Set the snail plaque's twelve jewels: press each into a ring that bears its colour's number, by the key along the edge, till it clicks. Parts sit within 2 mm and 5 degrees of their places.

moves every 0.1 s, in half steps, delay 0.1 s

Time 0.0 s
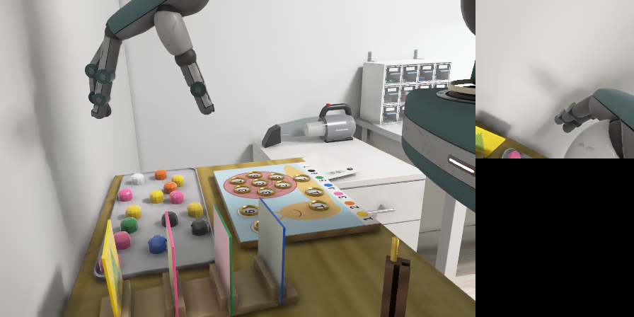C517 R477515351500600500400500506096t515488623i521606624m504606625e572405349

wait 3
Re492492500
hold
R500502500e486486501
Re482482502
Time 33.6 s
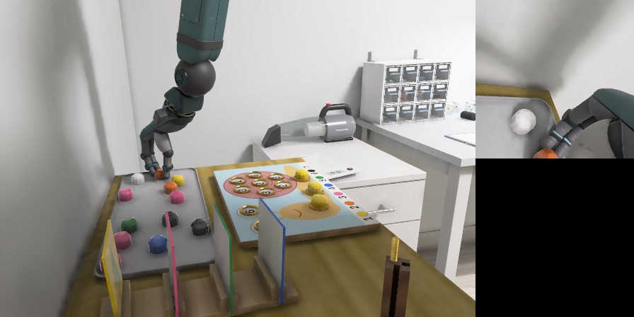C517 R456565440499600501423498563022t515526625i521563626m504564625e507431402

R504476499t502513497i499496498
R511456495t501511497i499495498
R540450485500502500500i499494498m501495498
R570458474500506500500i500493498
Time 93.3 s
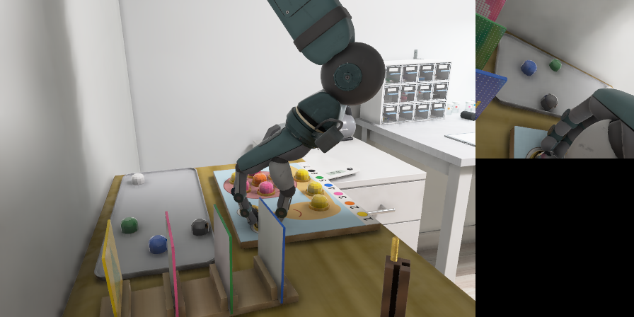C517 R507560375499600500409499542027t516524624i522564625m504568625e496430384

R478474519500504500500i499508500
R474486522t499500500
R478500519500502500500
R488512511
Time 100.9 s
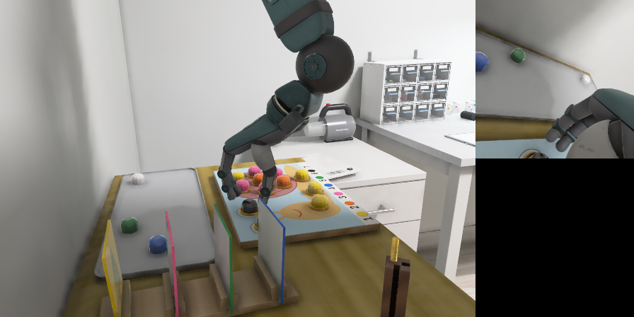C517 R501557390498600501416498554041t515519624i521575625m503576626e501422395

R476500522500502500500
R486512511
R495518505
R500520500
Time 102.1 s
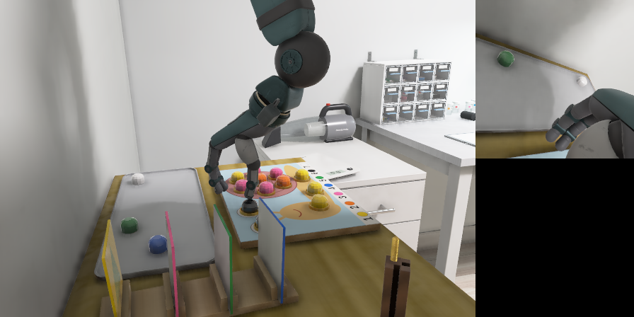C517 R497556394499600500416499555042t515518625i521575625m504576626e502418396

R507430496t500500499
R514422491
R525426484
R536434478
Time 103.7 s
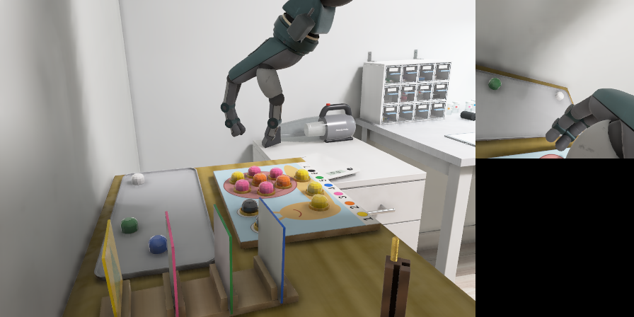C517 R505531389498600501416498555042t515518624i521575625m504576626e504398394

done
